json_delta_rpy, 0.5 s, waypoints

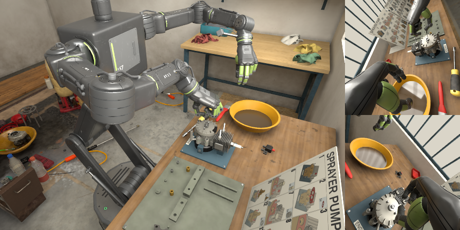R 442 0 978, 6 2 -100, 93 37 6, 8, tips 17 31 107, 18 64 109, 6 43 74, -10 40 66, -21 39 60. L 491 251 1030, 1 -1 -100, -46 89 -1, 46, tips 15 -16 124, 24 -77 125, 7 -78 125, -10 -40 66, -21 -39 59. Base. Camera 627 -635 1476, -37 71 -60, 89 45 -2

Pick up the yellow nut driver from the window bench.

{"right": {"position": {"x": -0.3, "y": 0.2, "z": -0.1}, "grip": 1.00, "thumb": {"thumb_x": -1.1, "thumb_y": -40.5, "thumb_z": 17.2}, "index": {"index_x": 4.7, "index_y": 38.8, "index_z": 17.4}, "middle": {"middle_x": 0.1, "middle_y": 60.3, "middle_z": 51.0}, "ring": {"ring_x": 0.0, "ring_y": 0.2, "ring_z": -0.1}, "little": {"little_x": 0.3, "little_y": -0.1, "little_z": 0.1}}, "left": {"position": {"x": -0.1, "y": -0.2, "z": 0.1}, "thumb": {"thumb_x": 0.0, "thumb_y": -0.2, "thumb_z": 0.0}, "index": {"index_x": 0.0, "index_y": -0.5, "index_z": -0.3}, "middle": {"middle_x": -0.1, "middle_y": -0.6, "middle_z": -0.1}, "ring": {"ring_x": 0.0, "ring_y": 0.1, "ring_z": 0.0}, "little": {"little_x": 0.6, "little_y": 0.0, "little_z": -0.5}}}
